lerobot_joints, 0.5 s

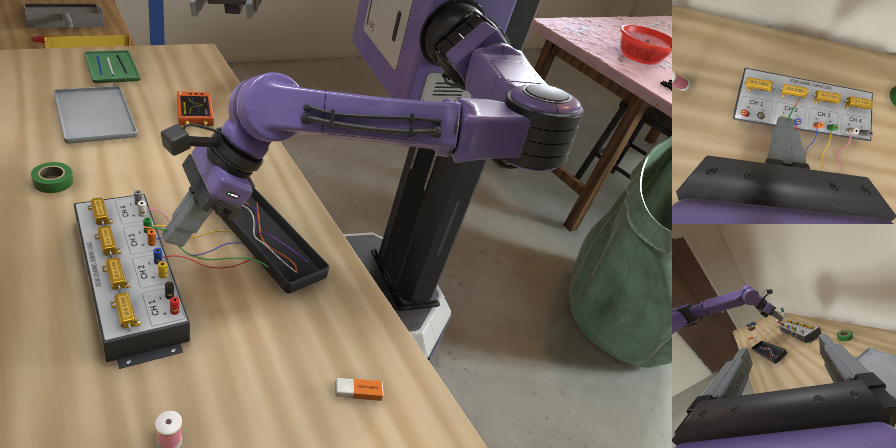R joints 134 62 35 132 70 -26 44, 445 -47 225, 32 94 -7, 93 -33 -15, 94. L joints -49 100 -134 103 59 68 16, 568 462 113, 52 8 -85, 16 -99 0, 0. Torso joints 648. Camera 605 1040 630, -32 -71 -63, -95 28 16
{"right_j1.pos": 133.7, "right_j2.pos": 61.8, "right_j3.pos": 35.0, "right_j4.pos": 131.9, "right_j5.pos": 70.0, "right_j6.pos": -26.0, "right_j7.pos": 43.9, "right_grip.pos": 100, "left_j1.pos": -49.0, "left_j2.pos": 99.6, "left_j3.pos": -133.7, "left_j4.pos": 102.7, "left_j5.pos": 59.4, "left_j6.pos": 68.4, "left_j7.pos": 15.6, "left_grip.pos": 0, "t1.pos": 648.3}

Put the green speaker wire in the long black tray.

{"right_j1.pos": 133.8, "right_j2.pos": 61.8, "right_j3.pos": 35.0, "right_j4.pos": 132.0, "right_j5.pos": 70.0, "right_j6.pos": -26.0, "right_j7.pos": 43.9, "right_grip.pos": 100, "left_j1.pos": -47.1, "left_j2.pos": 95.4, "left_j3.pos": -134.4, "left_j4.pos": 109.7, "left_j5.pos": 55.4, "left_j6.pos": 70.7, "left_j7.pos": 9.0, "left_grip.pos": 0, "t1.pos": 648.3}
